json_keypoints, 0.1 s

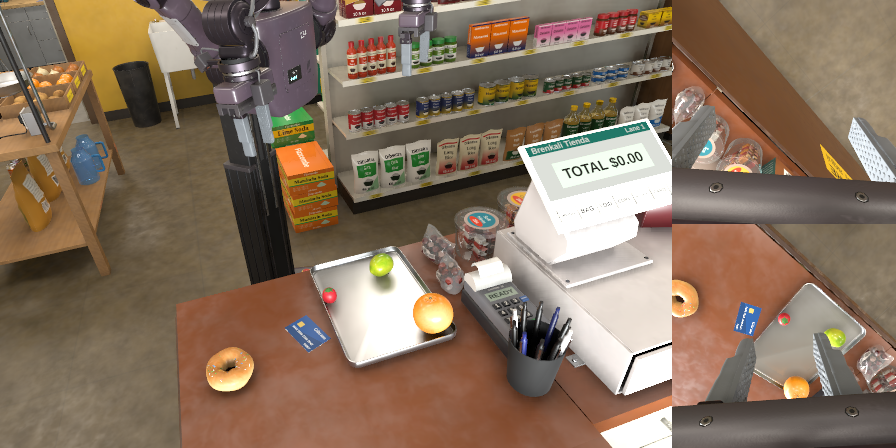R 379 -538 351, 6 2 -100, 1 100 2, 47. L 508 -61 371, 0 0 -100, 0 100 0, 110. Camera 900 -1173 698, -42 72 -55, 88 46 -8
{"right": {"points": [372.1, -541.1, 471.1, 378.9, -572.0, 350.6, 379.4, -504.9, 352.1]}, "left": {"points": [508.3, -60.6, 490.6, 507.9, 4.4, 370.7, 508.0, -125.6, 370.6]}}

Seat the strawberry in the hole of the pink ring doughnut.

{"right": {"points": [348.8, -579.4, 456.1, 363.5, -608.1, 335.7, 364.4, -541.1, 338.5]}, "left": {"points": [508.1, -61.2, 490.6, 507.9, 3.8, 370.7, 508.0, -126.2, 370.6]}}
